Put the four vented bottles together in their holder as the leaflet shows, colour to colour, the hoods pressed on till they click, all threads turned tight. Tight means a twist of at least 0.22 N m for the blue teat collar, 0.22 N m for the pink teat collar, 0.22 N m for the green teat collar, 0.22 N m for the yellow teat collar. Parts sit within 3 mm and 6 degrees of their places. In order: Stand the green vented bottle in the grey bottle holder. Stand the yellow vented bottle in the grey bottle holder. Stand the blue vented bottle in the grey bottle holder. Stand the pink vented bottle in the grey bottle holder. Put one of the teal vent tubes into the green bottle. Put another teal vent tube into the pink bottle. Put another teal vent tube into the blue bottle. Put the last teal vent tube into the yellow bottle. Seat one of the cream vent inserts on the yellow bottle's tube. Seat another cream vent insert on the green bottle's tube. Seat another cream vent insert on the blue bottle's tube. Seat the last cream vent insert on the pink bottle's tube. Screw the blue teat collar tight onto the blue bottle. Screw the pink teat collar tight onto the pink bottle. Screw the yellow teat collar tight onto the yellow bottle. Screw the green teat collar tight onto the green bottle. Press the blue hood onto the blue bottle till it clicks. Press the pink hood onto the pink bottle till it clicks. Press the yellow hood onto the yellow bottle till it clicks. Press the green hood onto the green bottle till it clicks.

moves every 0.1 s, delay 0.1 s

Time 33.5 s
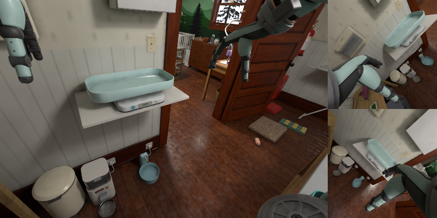C534 R539527335500600501447499585080t513490603i518589604m503590605e604509272 L451517299500600500553501415081t513510603i518411604m503410605e415486223 E468528

B519499472
B523499466
B527499460
B531498454
B534498449
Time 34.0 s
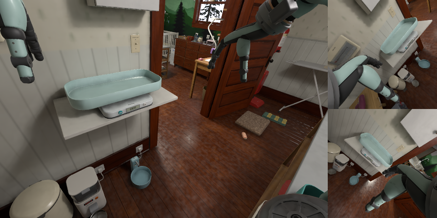C534 R539528336500600500447500585080t513490603i518589604m503590605e605509272 L451518299500600500553500415081t513510603i518411604m503410605e415486223 E468528

B537498444
B541498439
B544497434
B546497431
B549496428
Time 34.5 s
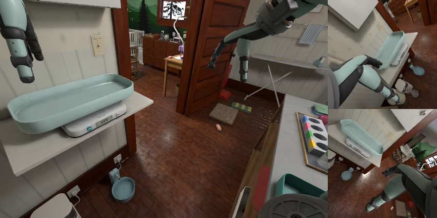C534 R539527336500600500447500585080t513490603i518589604m503590605e605509273 L451518299500600500553500415081t513510603i518411604m503410605e416486223 E468528

B551496424
B552496422
B553496420
B554496419
B556495418
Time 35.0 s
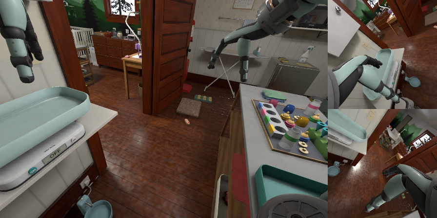C534 R539527336500600500447500585080t513490603i518589604m503590605e605509272 L451518299500600500553500415081t513510603i518411604m503410605e416486222 E468528

B556495418
B555496418
B554496418
B554495420
B553496422
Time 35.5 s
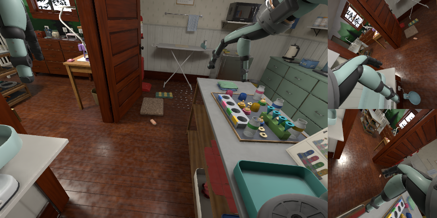C534 R539527336500600500447500585080t513490603i518589604m503590605e605509271 L451518299500600500553500415081t513510603i518411604m503410605e416486222 E468528

B551496424
B548496427
B546497430
B544497434
B542497439
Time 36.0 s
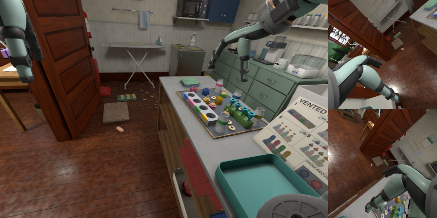C534 R539527336500600500447500585080t513490603i518589604m503590605e605509271 L451518299500600500553500415081t513510603i518411604m503410605e416486222 E468528

B538498443
B535498448
B531498454
B527499459
B524499465
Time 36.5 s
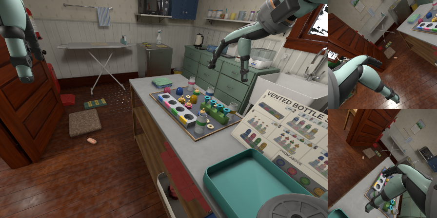C534 R539528335500600500447500585080t513490603i518589604m503590605e605509271 L451518299500600500553500415081t513510603i518411604m503410605e416486221 E468528

B520499471
B515500477
B510500484
B506500491
B503500497
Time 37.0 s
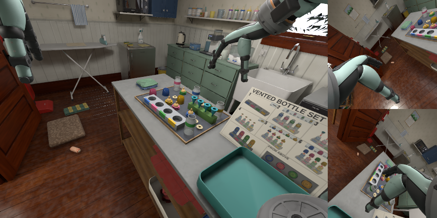C534 R539528335500600500447500585080t513490603i518589604m503590605e605509270 L451518299500600500553500415081t513510603i518411604m503410605e416486221 E468528

B505500500
B510500501
B517501500
B524501500
B531502500
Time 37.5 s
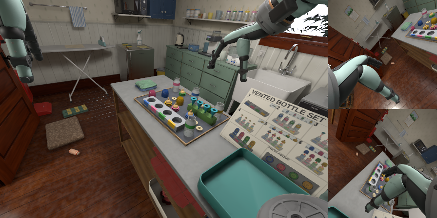C534 R538527336500600501447499585080t513490603i518589604m503590605e603509274 L451517299500600500553501415081t513510603i518411604m503410605e414486224 E468528

B537502500
B543502500
B548502501
B552503501
B556503500
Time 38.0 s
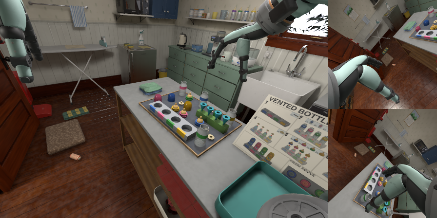C534 R539527336500600500447500585080t513490603i518589604m503590605e604509273 L451518299500600500553500415081t513510603i518411604m503410605e415486223 E468528

B560503500
B563503500
B565503500
B567503500
B568504500
